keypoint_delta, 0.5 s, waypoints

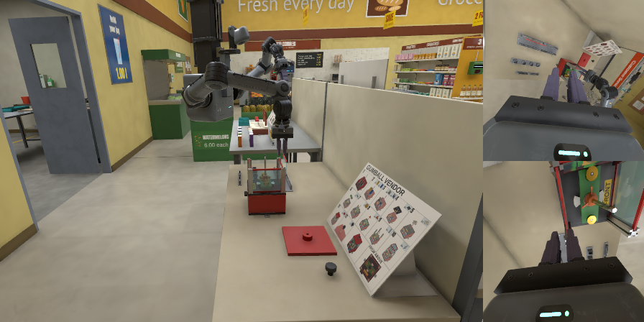R 178 369 1217, 0 100 0, -100 0 0, 16. L 260 65 1700, 15 82 -55, 22 -57 -79, 20. Base. Camera 631, -1 32 95, 100 3 0

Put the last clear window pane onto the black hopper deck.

R525511622512501500487500500 L500500500 B500500500
